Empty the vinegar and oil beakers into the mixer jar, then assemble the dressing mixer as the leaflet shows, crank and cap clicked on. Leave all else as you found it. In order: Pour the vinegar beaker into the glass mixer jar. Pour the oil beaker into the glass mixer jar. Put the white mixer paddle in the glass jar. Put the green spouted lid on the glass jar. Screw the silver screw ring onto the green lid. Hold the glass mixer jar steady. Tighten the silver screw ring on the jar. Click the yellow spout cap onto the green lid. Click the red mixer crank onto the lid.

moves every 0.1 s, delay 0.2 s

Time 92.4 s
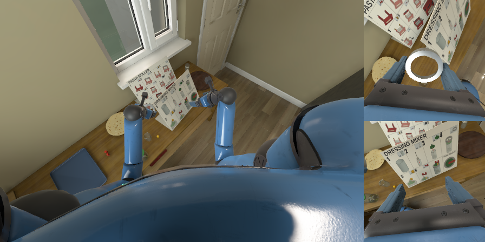C562 R518650362457575551577501564094e547652267 L445665352501582557590524464078e442652246

R460534467504488509500 L482525453490490497500
R459535468505488509500 L482526452488490498500
R460536469505488509500 L483527454486490498500
R461536469504487509500 L484526456484491497500
R460535469504487509500 L485523459483492497500
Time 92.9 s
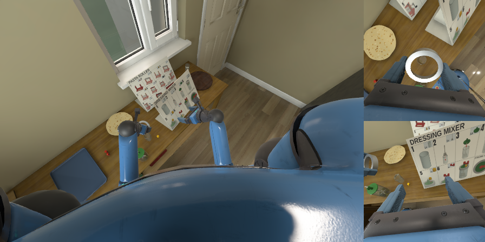C562 R497669347436563544561506579094e551651245 L436679328497591540597513478078e443652230

R460535468504488509500 L486521461483492498500
R460535467504488509500 L487520462483492498500
R461535467505487509500 L488518464483493497500
R461535467505487509500 L490514472486495498500
R461535468504488510500 L493510481490496499500
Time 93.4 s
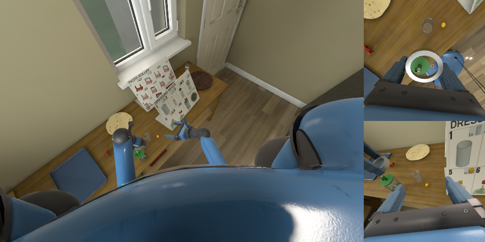C562 R475688329418548531539507592094e557650239 L429690306499600510599502490078e444652224

R461535468504488510500 L497505490494498499500
R461535468504487509500 L499501497
R461534467504487508500
R462533468504487509500
R463531471504489508500
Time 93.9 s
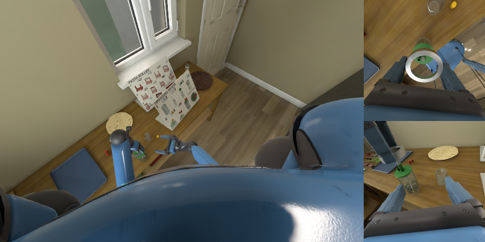C562 R454707311406531514516504599094e556652250 L427693300500600500600500493078e445652225

R463527476504491507500
R465519485502493504500
R469511495
R471506499
R472505499
